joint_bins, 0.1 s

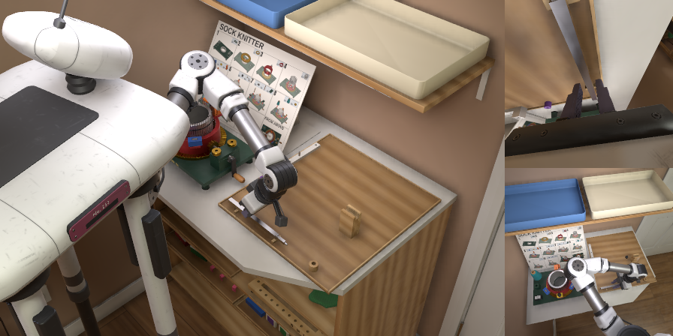R joints -17 106 103 134 82 99 -10, 498 -145 45, 12 48 -87, -97 25 0, 24. Torso joints 572. Base. Camera -428 -785 1179, 62 42 -66, 55 -84 -2

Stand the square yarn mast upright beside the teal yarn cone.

129 126 131 128 131 127 127 55 128 128 128 128
